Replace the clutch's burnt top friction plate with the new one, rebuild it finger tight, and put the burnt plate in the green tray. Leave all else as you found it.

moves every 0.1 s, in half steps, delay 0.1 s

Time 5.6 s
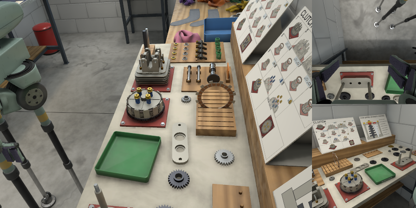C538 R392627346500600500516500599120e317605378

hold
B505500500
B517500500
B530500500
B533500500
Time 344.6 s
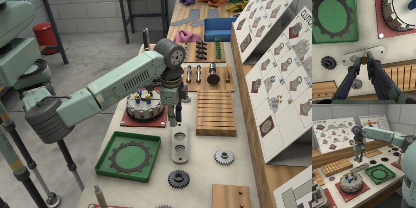C538 R497646421500600499518501598016e422604375

R440474590502434500500
R440474592501432502500
R443476589501434502500
R442478593501432502500
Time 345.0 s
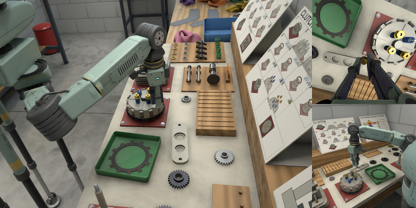C538 R484640440500600500469500595016e424603377

R440480590500432502500
R440482590502434500500
R446488584502438500500e536498530
R453496573501444502500e536500530
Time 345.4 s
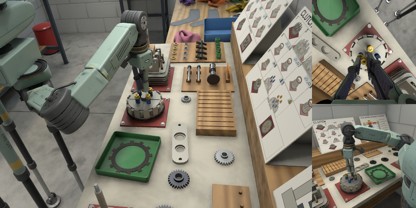C538 R473637457500600500433501574016e430603381

R470514546501466502500
R489526518502488500500
R500520502
R500508500500500500500
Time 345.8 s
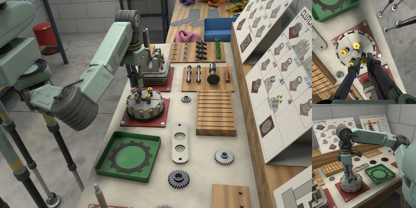C538 R468640465500600500419500558016e435605385

hold
hold
R502506500
R500512500
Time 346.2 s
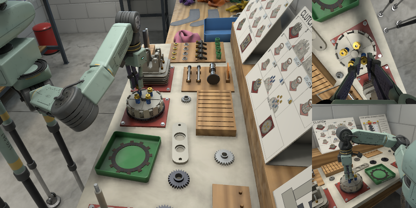C538 R468640465500600500419500558016e435605385

R500516500
R500514498
hold
R500502500
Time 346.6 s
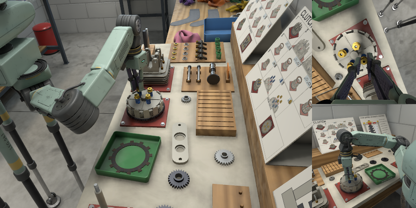C538 R468643465500600500419500558016e435607384

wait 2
R500502500500548500500
R500502500500598500500e474454498
R500502500500618500500
R500502500500618500500
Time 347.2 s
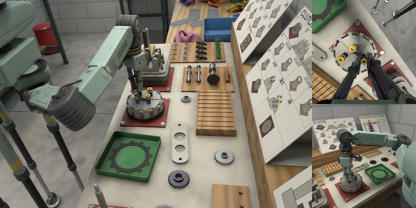C538 R468643465500600500443500582016e433602384

R500502500500618500500e484472500
R500502500500616500500e499500498
R500502500500618500500e498498500
R500502500500618500500e496496499
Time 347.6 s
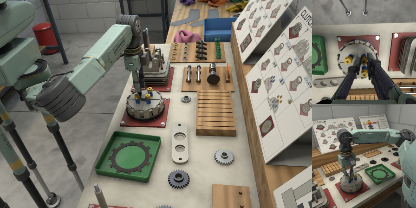C538 R468643465500600500527500596016e429596384

R500502500500618500500e500504498
R500502500500618500500e500502498
R500502500500618500500e499500498
R500502500500620500500e500504498
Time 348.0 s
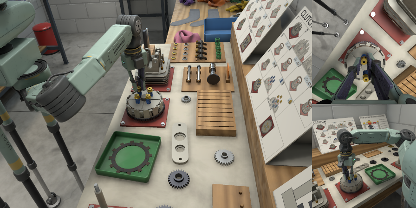C538 R468643465500600500591500542016e429595384

R500502500500618500500e502506499
R500502500500618500500e500500500
R500502500500620500500e500502498
R500502500500618500500e502506499
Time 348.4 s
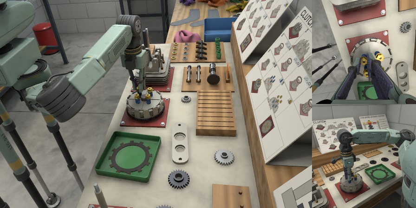C538 R468643465500600500590500456016e429595384

R498500500500616500500e496496499
R498500500500616500500e498498500
R498500500500620500500e500500500
R500500500500618500500e500496502
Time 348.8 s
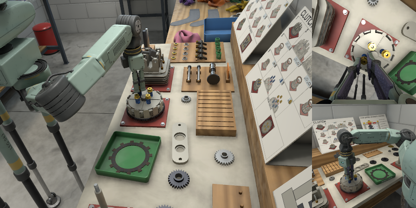C538 R468643465500600500513500401016e429595384

R500500500500618500500e502502500
R500500500500618500500e504506501
R500500500500618500500e500498502
R500500502500616500500e501498502
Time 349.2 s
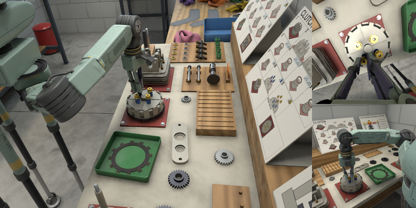C538 R468643465500600500440500420016e429596384

R500500502500618500500e491480504
R500500502500612500500e484472504
R500500502500572500500
Re500498500
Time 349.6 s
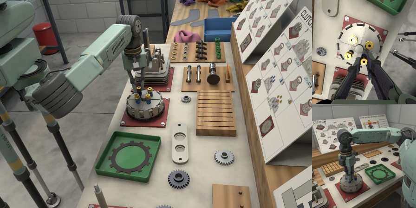C538 R468643465500600500400500492016e427592385

R500500502500504500500
hold
hold
R500500502500450500510
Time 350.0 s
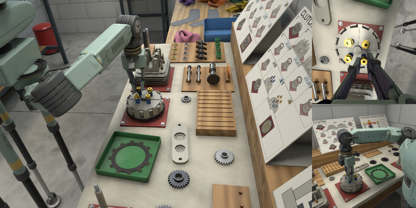C538 R468643465500600500400500504016e427592385

R500500502500402500507
R500500500500380500500e534562496
R500500500500384500500
R500500500500384500500e515528499
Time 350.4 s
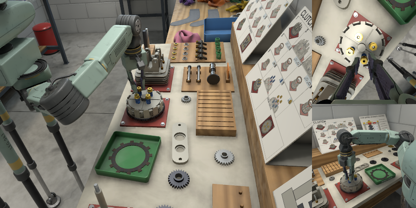C538 R468643465500600500414500449023e432600384

R500500500500382500500e500500500
R500500500500384500500e502502500
R500500500500384500500e500500500
R500500500500382500500e498496500
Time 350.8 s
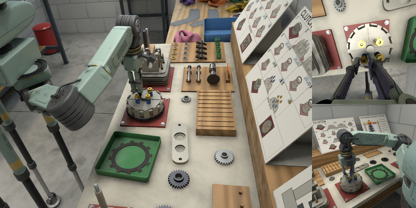C538 R468643465500600500483500401023e434604384

R500500500500384500500e500500500
R500500500500384500500e500500500
R500502500500380500500e506510501
R500500500500382500500e500500500
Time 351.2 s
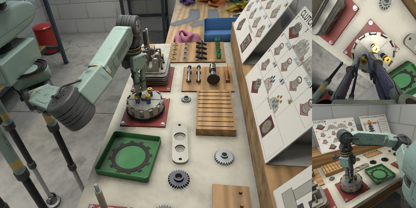C538 R468643465500600500564500423023e433603384

R500500500500382500500e496494499
R500498500500380500500e500500500
R500500500500382500500e500500500
R502500500500380500500e498496500
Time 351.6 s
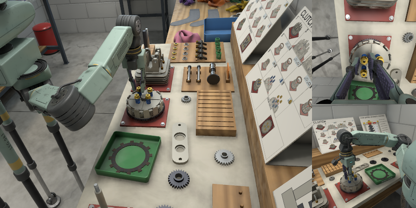C538 R468643465500600500599500511023e434604384

R500500500500382500500e502502500
R500500500500380500500e500500500
R500502500500382500500e500500500
R500500500500382500500e500500500
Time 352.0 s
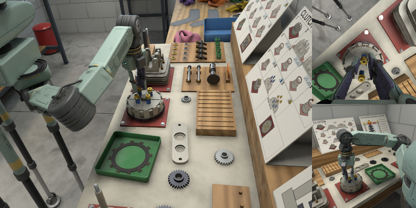C538 R468643465500600500564500577023e434604384

R500500500500382500500e500500500
R500500500500380500500e500500500
R500500500500392500477e498494501
R500500500500430500500
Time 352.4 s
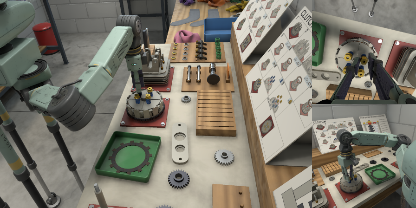C538 R468643465500600500482500598023e434604384

Re496494499
hold
hold
hold
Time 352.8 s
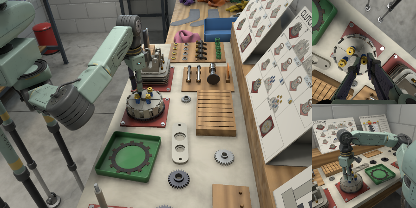C538 R468643465500600500453500588017e433603384

hold
hold
R500500500500508500500
R500500500500548500500
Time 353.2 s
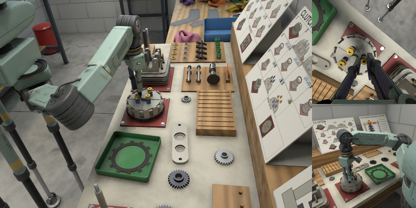C538 R468643465500600500454500589016e433603384

R500500500500594500500
R500500500500614500500e477458502
R500500500500620500500e485472502
R500500500500622500500e498494501
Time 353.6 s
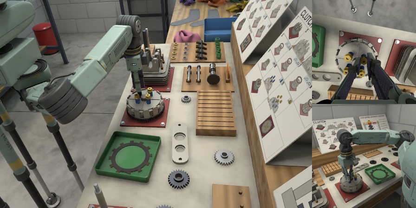C538 R468643465500600500520500598016e429595384

R500500500500618500500e502506499
R500500500500622500500e500500500
R500500500500618500500e498500500
R500500500500620500500e502506499
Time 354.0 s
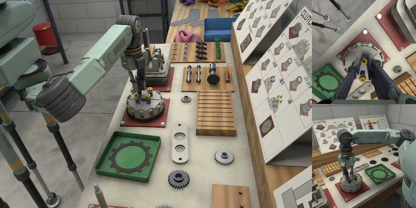C538 R468643465500600500583500556016e429595384

R500500500500620500500e500500500
R500500500500622500500e498496500
R500500500500620500500e502504499
R500500500500620500500e502506499
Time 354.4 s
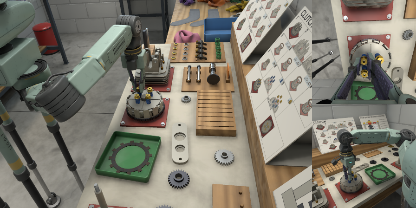C538 R468643465500600500592500462016e429596384

R500500500500622500500e498498500
R500500500500620500500e500500500
R500500500500620500500e504504501
R500500500500618500500e498494501
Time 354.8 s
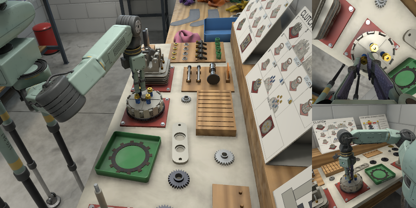C538 R468643465500600500528500404016e429596384

R500500500500618500500e498494501
R500500500500620500500e500498502
R500500500500618500500e500498502
R500500500500618500500e502502500
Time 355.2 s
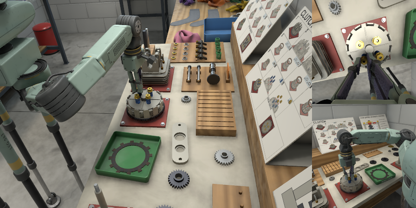C538 R468643465500600500452500412016e429595384

R500500500500618500500e498494501
R500500500500620500500e495490503
R500500500500612500500e488476505
R500500500500572500500
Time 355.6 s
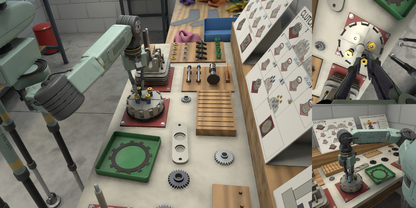C538 R468644465500600500402500480016e428594384

hold
R500500500500504500500
hold
R500500500500492500510
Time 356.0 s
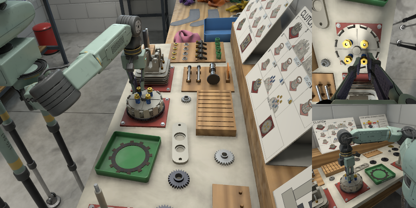C538 R468644465500600500401500512016e427591385

R500500500500452500507
R500500500500408500500e528550495
R500500500500386500500
R500500500500382500500
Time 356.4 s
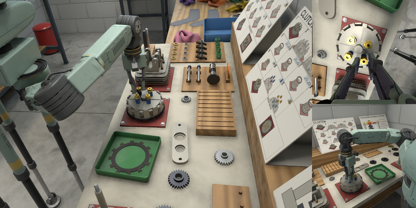C538 R468643465500600500402500478023e429596384

R500500502498382500500e518530500
R500500500498382500500e508512502
R500500500500380500500e502502500
R500500500500380500500e500500500
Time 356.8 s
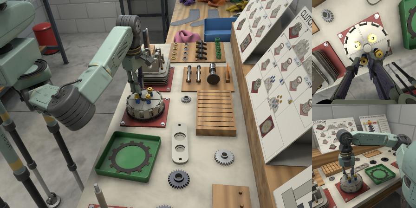C538 R468643465500600499463500407023e434604384

R500500500500380500500e500500500
R500500500500384500500e498498500
R500500500500382500500e498498500
R500500500500382500500e502504500
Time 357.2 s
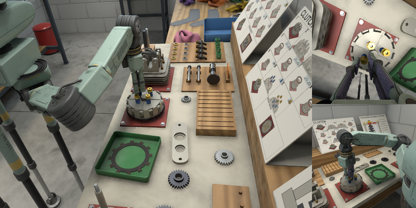C538 R468643465500600500538500408023e434603384

R500500500500380500500e500502500
R500500500500382500500e500500500
R500500500500380500500e500500500
R500500500500384500500e500500500
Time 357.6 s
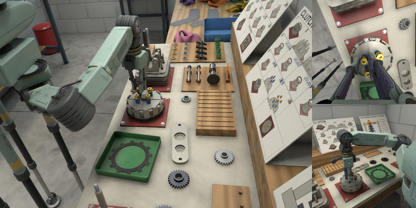C538 R468643465500600500596500471023e434604384

R500500500500382500500e502504500
R500500500500380500500e500496502
R500500500500382500500e500496502
R500500500500382500500e501500502
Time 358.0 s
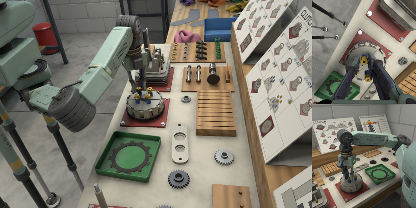C538 R468643465500600500585500553023e434604384

R500500500500382500500e500496502
R500500500500384500500e501500502
R500500500500382500500e502502500
R500500500500388500477e496490501
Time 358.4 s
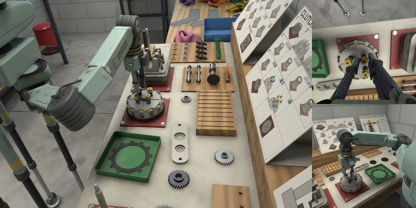C538 R468643465500600500514500599023e434604384

R500500500500432500500e491482502
R500500500500474500500
hold
R500500500500500500500
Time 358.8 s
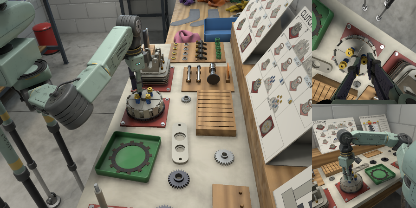C538 R468643465500600500461500592017e433602384

hold
R500500500500508500500
R500500500500548500500
R500500500500592500500
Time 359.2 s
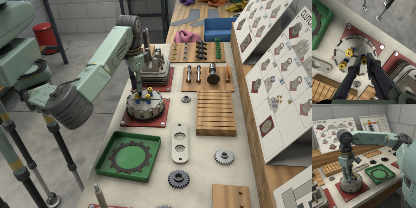C538 R468643465500600500463500593016e432602384

R500500500500614500500e481466501
R500500500500618500500e491482502
R500500500500620500500e496492501
R500500500500618500500e502504500
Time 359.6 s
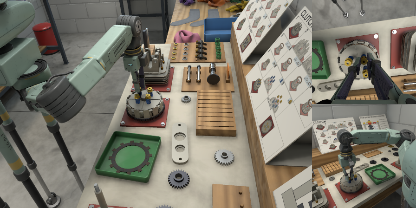C538 R468644465500600500537500593016e429595384

R500500500500620500500e504506501
R500500500500620500500e500500500
R500500500500620500500e502502500
R500500500500618500500e498496501
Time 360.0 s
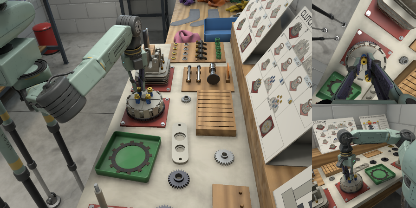C538 R468644465500600500598500520016e429596384

R500500500500618500500e496492501
R500500500500620500500e500500500
R500500500500618500500e502504499
R500500500500618500500e500500500
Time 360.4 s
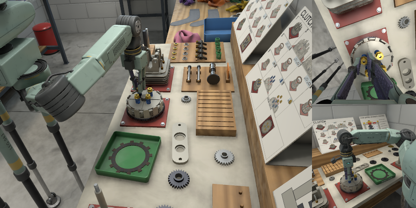C538 R468644465500600500578500438016e429595384

R500500500500618500500e502502500
R500500500500620500500e504506499
R500500500500618500500e498494501
R500500500500616500500e498496501
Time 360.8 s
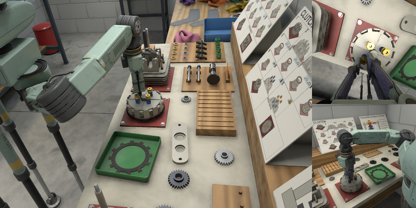C538 R468644465500600500502500400016e429595384

R500500500500618500500e500500500
R500500500500620500500e500498500
R500500500500618500500e502500500
R500500502500616500500e493488502
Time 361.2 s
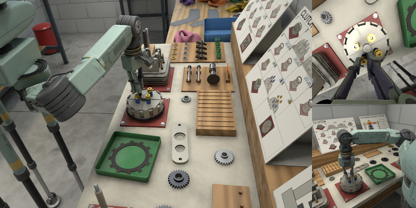C538 R468644465500600500432500427016e429595384

R500500502500618500500e494490500
R500500500500612500500e489482503
R500500500500568500500
R500500500500526500500
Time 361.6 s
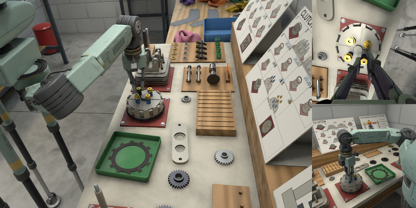C538 R468644465500600500400500502016e427593385

hold
hold
R500500502500450500510
R500500502500402500507e531552493
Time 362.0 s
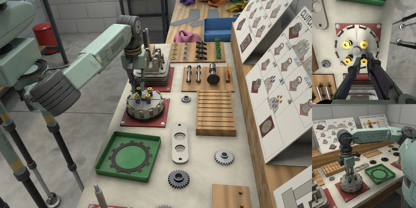C538 R468644465500600500400500510016e428593385

R500500500500384500500
R500500500500380500500
R500500500500382500500e518532500
R500500500500384500500e506512500
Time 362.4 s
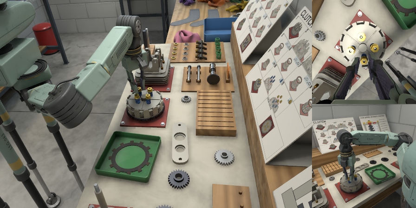C538 R468644465500600500420500440023e433602384

R500500500500382500500e500500500
R500500500500382500500e500500500
R500500500500382500500e500500500
R500500500500382500500e498498500
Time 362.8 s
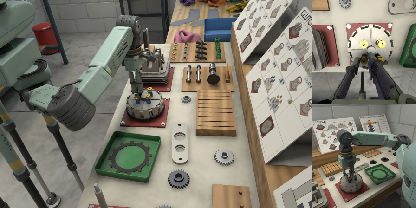C538 R468644465500600500505500400023e434604384

R500500500500382500500e500500500
R500500500500382500500e500504498
R500500500500382500500e498496500
R500500500500382500500e500500500
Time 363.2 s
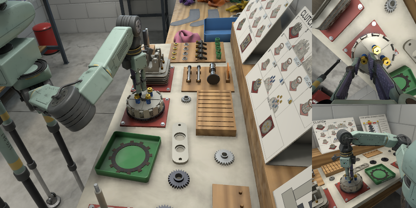C538 R468644465500600500573500431023e434604384

R500500500500384500500e500504498
R500502500500382500500e500502500
R500500500500382500500e500500500
R500500500500382500500e498496500
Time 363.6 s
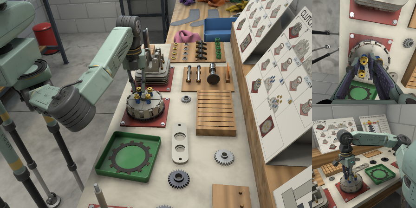C538 R468644465500600500599500512023e434604384

R500500500500384500500e500500500
R500500500500382500500e502504500
R500500500500380500500e500496502
R500500500500384500500e501498502
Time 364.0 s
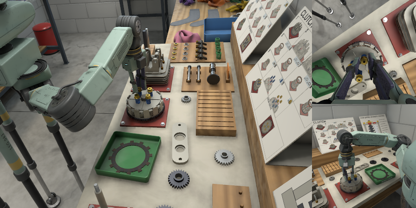C538 R468644465500600500554500584023e434604384

R500500500500384500500e502502500
R500500500500390500477e496490501
R500500500500428500500e491482502
hold
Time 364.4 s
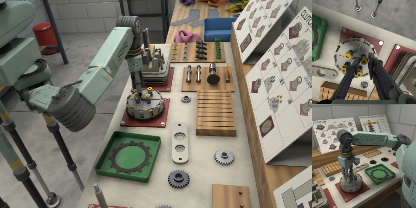C538 R468644465500600500473500596023e433603384

R500500500
hold
hold
hold
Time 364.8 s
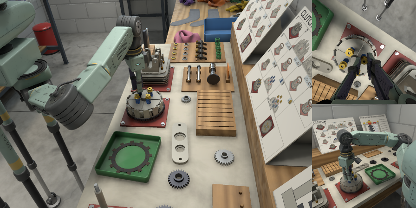C538 R468644465500600500463500593016e433602384

hold
R498500501500508500500
R498500501500548500500
R498500501500592502500
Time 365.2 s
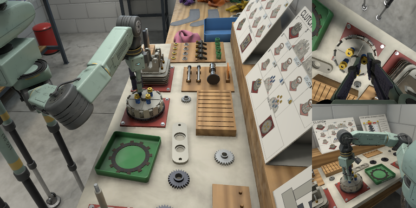C538 R468644465500600500469500595016e432600384

R498500501500614500500e483466504
R500500502500618500500e490484500
R500500502500618500500e496494499
R500500502502618500500e500504498
